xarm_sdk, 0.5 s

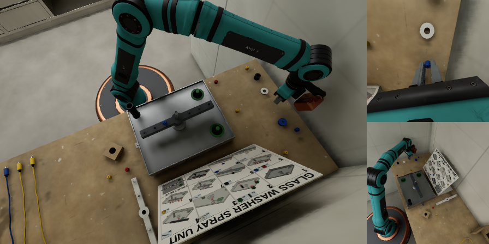R 500 671 47, 0 0 -100, -37 93 0, 15. Camera 725 220 712, -36 6 -93, 29 95 -6
arm.set_servo_cartesian([500.3, 671.1, 46.8, -179.9, 0.1, -158.5])
arm.set_gripper_position(115)

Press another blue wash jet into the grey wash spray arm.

arm.set_servo_cartesian([493.2, 588.9, 85.0, -179.9, 0.1, -155.4])
arm.set_gripper_position(1)
